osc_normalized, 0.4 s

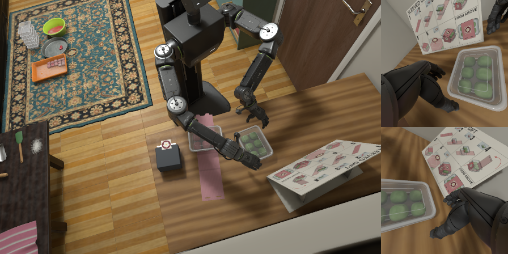R 705 -189 886, -8 15 -98, 88 48 0, 71, tips 13 -2 104, 18 81 106, 3 81 105, -10 82 103, -23 79 90. L 584 -36 886, 8 -15 -99, -88 -48 0, 70, tips 13 2 104, 18 -81 105, 3 -81 105, -11 -81 102, -23 -81 89. Base. Camera 883 -547 2049, -39 19 -90, 60 79 -9

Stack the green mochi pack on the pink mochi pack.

[-0.004, -0.008, 0.002, -0.001, -0.001, 0.000, -0.75, 0.000, 0.000, 0.000, 0.000, 0.000, 0.000, 0.000, 0.000, 0.000, 0.000, 0.000, 0.000, 0.000, 0.000, 0.000, -0.005, -0.008, 0.003, 0.000, 0.000, 0.000, -0.76, 0.000, 0.000, 0.000, 0.000, 0.000, 0.000, 0.000, 0.000, 0.000, 0.000, 0.000, 0.000, 0.000, 0.000, 0.000, 0.045, 0.109, 0.000]
